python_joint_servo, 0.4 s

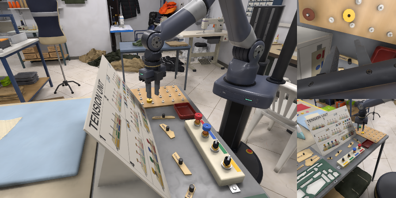R joints 25 47 71 1 63 72, 540 -225 80, 0 1 -100, -99 14 0, 34. Torso joints 520. Base. Camera 1023 185 419, -64 -58 -50, -66 75 -2
arm.servo_j([0.442, 0.818, 1.233, 0.009, 1.093, 1.262])
arm.gripper.move(0.034)
torso.move(0.520)
base.move(0.000, 0.000, 0.000)

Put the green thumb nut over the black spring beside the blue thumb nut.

arm.servo_j([0.604, 0.938, 1.070, 0.002, 1.134, 0.841])
